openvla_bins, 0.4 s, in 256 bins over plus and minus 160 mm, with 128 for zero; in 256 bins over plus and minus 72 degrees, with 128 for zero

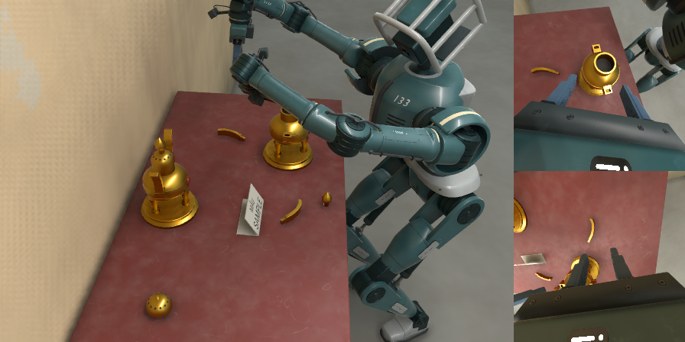R -63 -348 1612, -9 83 55, 5 -55 83, 40. L 47 -196 1458, 36 27 89, 83 34 -44, 80. Base. Camera 1021, 0 -77 -64

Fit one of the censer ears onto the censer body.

124 136 118 124 154 117 93 116 134 100 127 106 108 185 128 128 128
